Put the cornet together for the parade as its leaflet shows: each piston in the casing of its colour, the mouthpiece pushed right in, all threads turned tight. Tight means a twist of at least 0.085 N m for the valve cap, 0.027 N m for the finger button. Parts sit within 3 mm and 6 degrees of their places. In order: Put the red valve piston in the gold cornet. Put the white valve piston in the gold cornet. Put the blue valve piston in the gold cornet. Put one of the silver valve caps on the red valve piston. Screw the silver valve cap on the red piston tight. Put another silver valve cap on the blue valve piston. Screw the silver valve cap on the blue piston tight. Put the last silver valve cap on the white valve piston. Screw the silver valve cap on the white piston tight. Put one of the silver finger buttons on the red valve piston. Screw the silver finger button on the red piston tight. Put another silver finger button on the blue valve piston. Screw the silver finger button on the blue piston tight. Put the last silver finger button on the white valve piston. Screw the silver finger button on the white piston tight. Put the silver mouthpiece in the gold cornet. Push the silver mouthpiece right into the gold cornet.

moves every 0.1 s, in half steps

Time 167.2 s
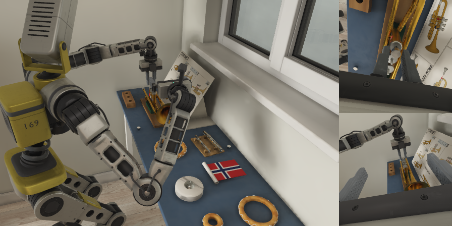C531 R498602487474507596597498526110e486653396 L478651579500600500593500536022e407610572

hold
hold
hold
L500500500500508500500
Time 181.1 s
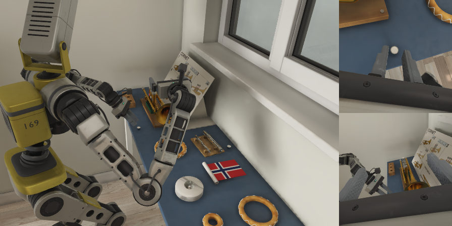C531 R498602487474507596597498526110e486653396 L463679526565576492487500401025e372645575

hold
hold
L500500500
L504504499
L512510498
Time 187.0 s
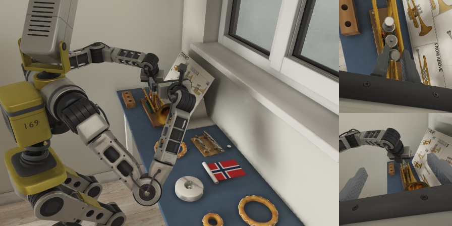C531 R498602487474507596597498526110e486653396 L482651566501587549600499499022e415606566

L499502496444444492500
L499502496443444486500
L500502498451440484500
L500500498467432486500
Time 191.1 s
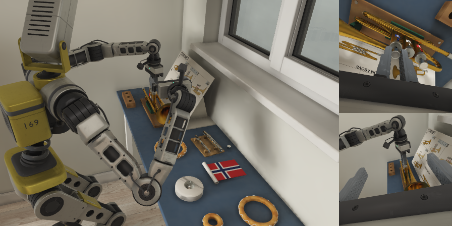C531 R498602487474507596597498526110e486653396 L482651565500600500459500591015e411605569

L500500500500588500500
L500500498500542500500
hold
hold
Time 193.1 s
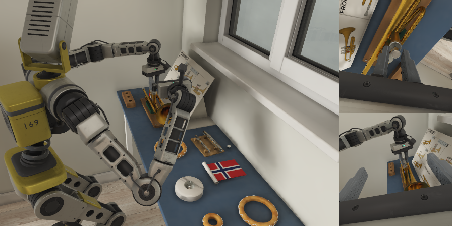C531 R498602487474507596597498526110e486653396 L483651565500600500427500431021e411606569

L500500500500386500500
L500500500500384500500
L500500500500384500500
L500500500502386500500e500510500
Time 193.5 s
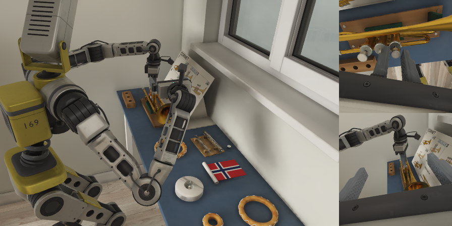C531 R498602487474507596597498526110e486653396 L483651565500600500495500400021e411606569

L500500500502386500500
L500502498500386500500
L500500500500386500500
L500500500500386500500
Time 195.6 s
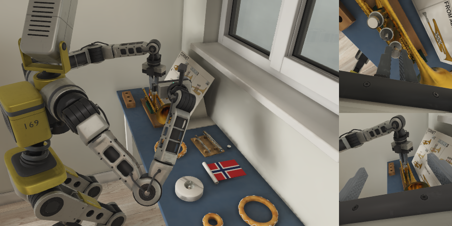C531 R498602487474507596597498526110e486653396 L483651565500600500583500444015e411608569

L500500500500616500500
L500500500500614500500
L500500500500614500500
L500500500500614500500
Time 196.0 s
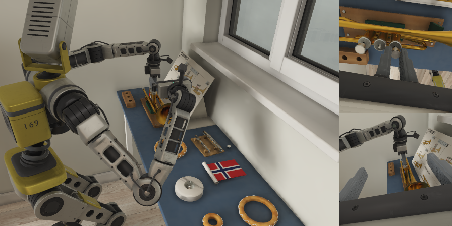C531 R498602487474507596597498526110e486653396 L482651565500600500510500401015e411607568

L500500500500616500500
L500500500498616500500
L500500500498614500500
L500500500500614500500
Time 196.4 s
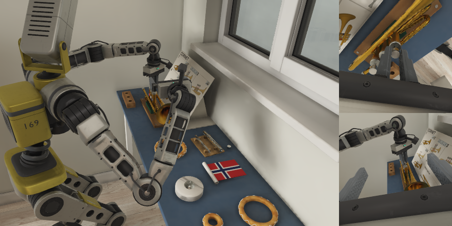C531 R498602487474507596597498526110e486653396 L482651565500600500431500428015e411606569

L500500500500616500500
L500500500498616500500
L500500500498614500500
L500500500500614500500
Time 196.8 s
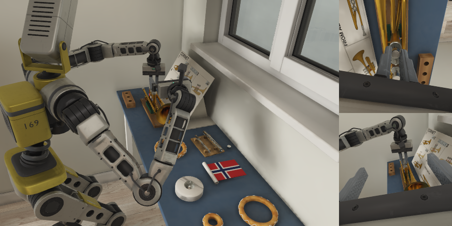C531 R498602487474507596597498526110e486653396 L482651565500600500400500507015e411606569

L500500500500616500500
L500500500500616500500
L500500500500614500500
L500500500500614500500
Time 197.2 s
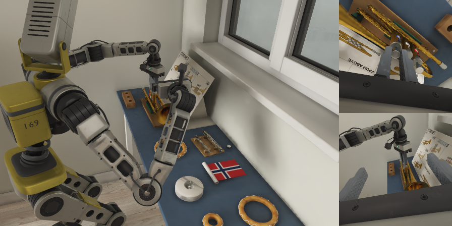C531 R498602487474507596597498526110e486653396 L482651565500600500441500581015e411605569

L500500500500608500500
L502500500500568500500
hold
L500500500
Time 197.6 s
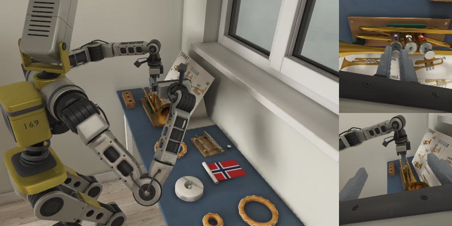C531 R498602487474507596597498526110e486653396 L483651565499600500488500599015e411605568

hold
L500500500500500498510
L500500500500500500507
hold
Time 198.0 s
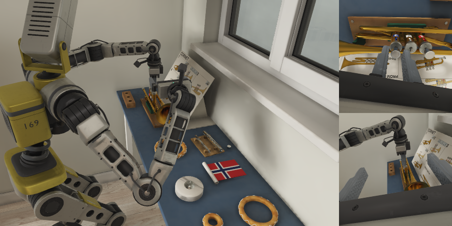C531 R498602487474507596597498526110e486653396 L483651565500600500488500599022e411605569

hold
L500500500500492500500
L500500500500452498500
L500500500500410498500
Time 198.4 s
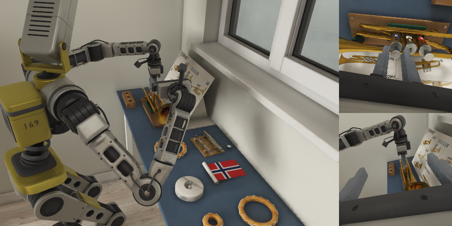C531 R498602487474507596597498526110e486653396 L483651565500600500481500598022e411605569

L500500500500390500500
L500500500498384500500
L500500500500384500500
L500500500500386500500
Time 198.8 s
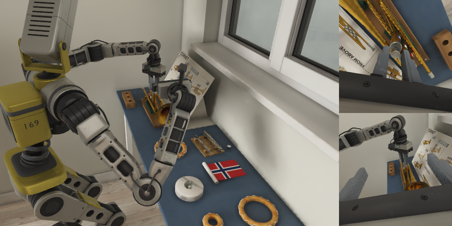C531 R498602487474507596597498526110e486653396 L482652565500600500410500543022e411606569

L500500500500386500500
L500500500500384500500
L500500500500384500500
L500500500500386500500
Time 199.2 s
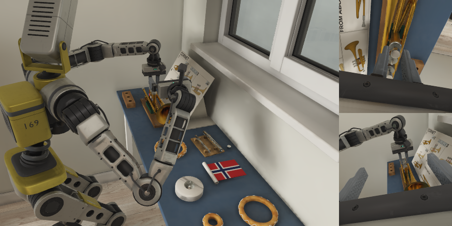C531 R498602487474507596597498526110e486653396 L483651565500600500409500459022e411606569

L500500500500386500500
L500500500500384498500
L500500500500384498500
L500500500500384500500
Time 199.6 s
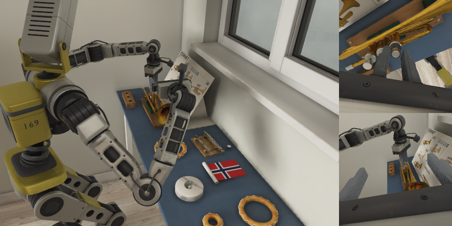C531 R498602487474507596597498526110e486653396 L482651565500600500463500407022e411606569

L500500500500386500500e504512499
L500500498500386500500
L500502500500384500500
L500500500500384500500
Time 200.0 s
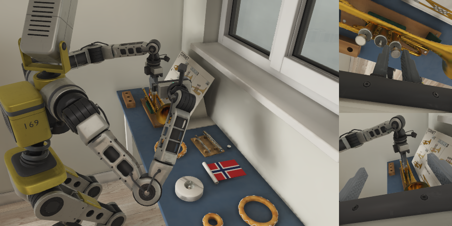C531 R498602487474507596597498526110e486653396 L482652565500600500556500417022e411608569

L500500500500386500500
L500500500500386500500
L500500500500384500500
L500500500500392500500
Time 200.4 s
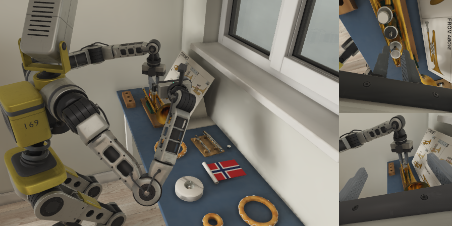C531 R498602487474507596597498526110e486653396 L483651565500600500599500490022e411609569

L500500500500434500500
L500500500500476500500
hold
hold
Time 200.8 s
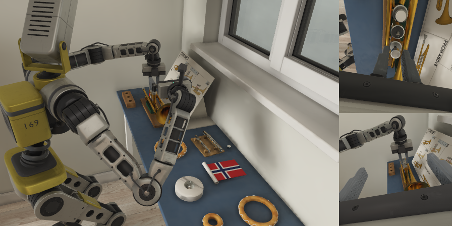C531 R498602487474507596597498526110e486653396 L483651565500600500598500520022e411609568

L500500500500502500478
hold
hold
hold
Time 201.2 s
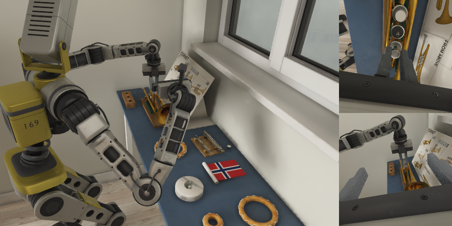C531 R498602487474507596597498526110e486653396 L483651565500600500598500519015e411609568

L500500500500508500500
L500500500500548500500
L500500500500590500500
L500500500500610500500
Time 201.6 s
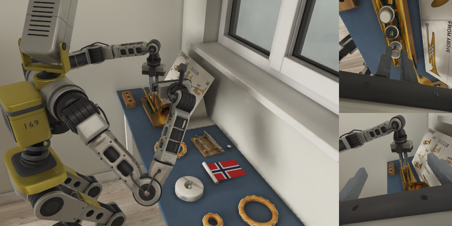C531 R498602487474507596597498526110e486653396 L483651565500600500597500474015e411608569

L500500500500616500500
L500500500500616500500
L500500500500614500500
L500500500500614500500
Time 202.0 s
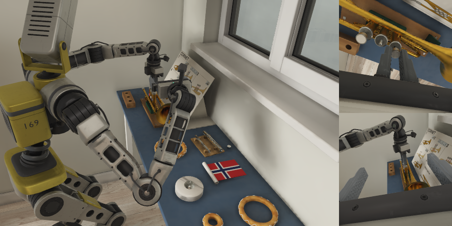C531 R498602487474507596597498526110e486653396 L482651565500600500542500409015e411608569

L500500500500616500500
L500500500500616500500
L500500500498614500500
L500500500498614500500
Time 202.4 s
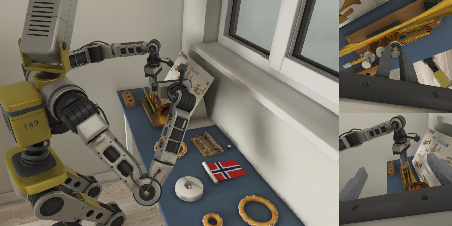C531 R498602487474507596597498526110e486653396 L482652565500600500468500405015e411607569

L500500500500616500500
L500500500500616500500
L500500500500616500500
L500500500498616500500
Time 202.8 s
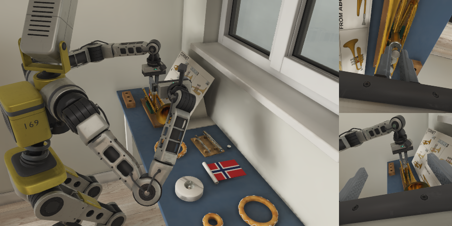C531 R498602487474507596597498526110e486653396 L482652565500600501407500464015e411606569

L500500500498614500500
L502500500500614500500
L500500500500616500500
L500500500500616500500
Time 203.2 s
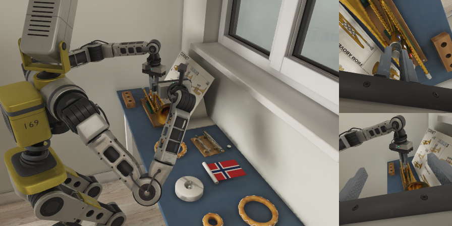C531 R498602487474507596597498526110e486653396 L482652565500600500418500558015e411606569

L500500500500614500500
L500500500500614500500
L500500500500608500500
L500500500500568500500
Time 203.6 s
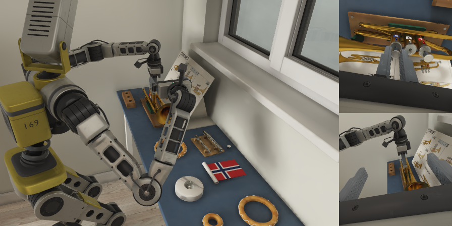C531 R498602487474507596597498526110e486653396 L482652565500600500484499599015e411605569

hold
hold
L500500500498500500500
hold
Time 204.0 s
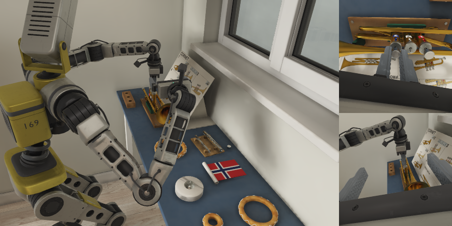C531 R498602487474507596597498526110e486653396 L482652565500600500488500599015e411605569

hold
L500500498500500500510
L500500498500500500506
hold
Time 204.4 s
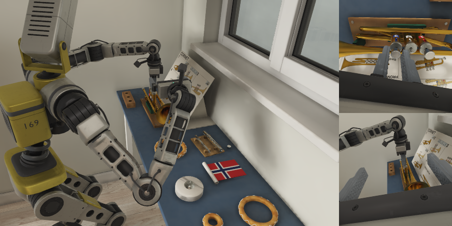C531 R498602487474507596597498526110e486653396 L482652565500600500488500599021e411605569

hold
L500500502500492500500
L500500502500452500500
L500500500500408500500
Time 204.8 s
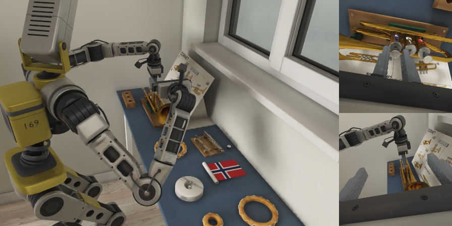C531 R498602487474507596597498526110e486653396 L482652565500600500464500593021e411605569

L500500498500388500500
L500500500500386500500
L500500500500386498500
L500500500500384498500
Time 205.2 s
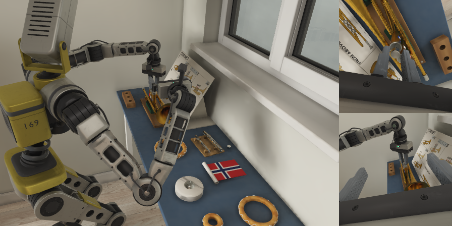C531 R498602487474507596597498526110e486653396 L482652565500600500406500533021e411606569

L500500500500384500500
L500500500500386500500
L502500500500386500500
L500500500500384500500
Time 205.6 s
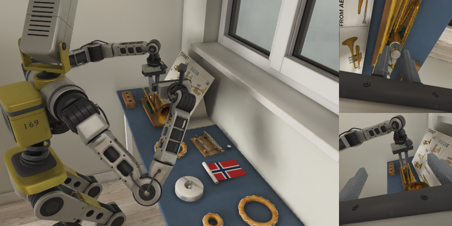C531 R498602487474507596597498526110e486653396 L483652565500600500414500449021e411606569

L500500500500384500500
L500500500500386500500
L500500500500386500500
L500502500500384500500
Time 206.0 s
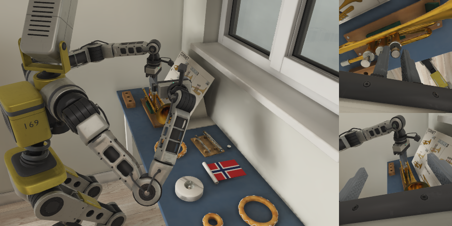C531 R498602487474507596597498526110e486653396 L483652565500600500483500401021e411606569

L500502500500384500500
L500500500500384500500
L500500500500384500500e500510500
L500500500500386500500
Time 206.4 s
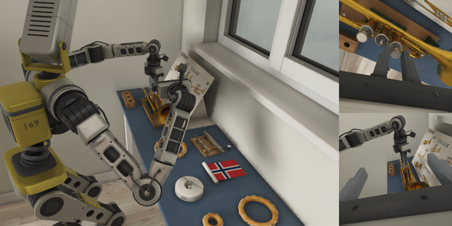C531 R498602487474507596597498526110e486653396 L483652565500600500565500424021e411607569

L500500500500386500500
L500498500500384500500
L500500500500384500500
L500500500500394500500
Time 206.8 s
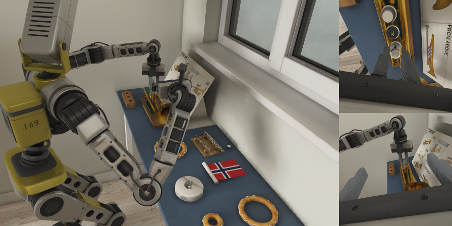C531 R498602487474507596597498526110e486653396 L483652565500600500600500500021e411608569

L500500500500434500500
L500500500500476500500
hold
hold
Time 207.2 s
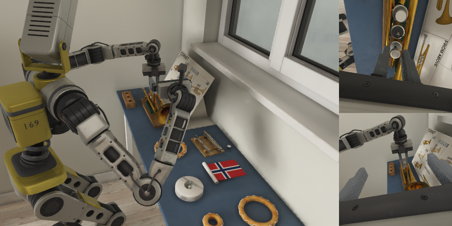C531 R498602487474507596597498526110e486653396 L483652565500600500598500520021e411608569

L500500500500500500478
hold
hold
hold
L500500500500508500500
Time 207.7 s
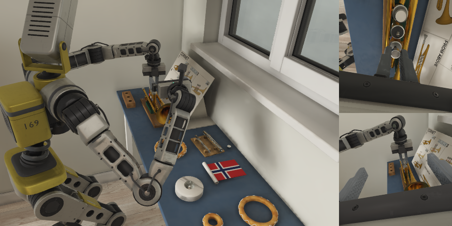C531 R498602487474507596597498526110e486653396 L483652565500600500598500520015e411608569

L500500500500548500500
L500500500500588500500
L500500500500606500500
L500500500500610500500
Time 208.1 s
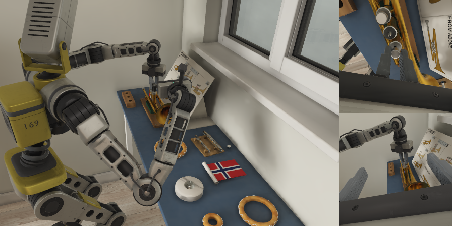C531 R498602487474507596597498526110e486653396 L483652565500600500594500466015e411608569

L500500500500610500500
L500500500500610500500
L500500500500610500500
L500500500500610498500
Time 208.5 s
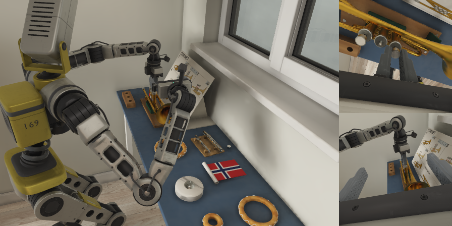C531 R498602487474507596597498526110e486653396 L483652565499600500538500407015e412607568

L500500500500610498500
L500500500500610500500
L500500500500610500500
L500500500500610500500
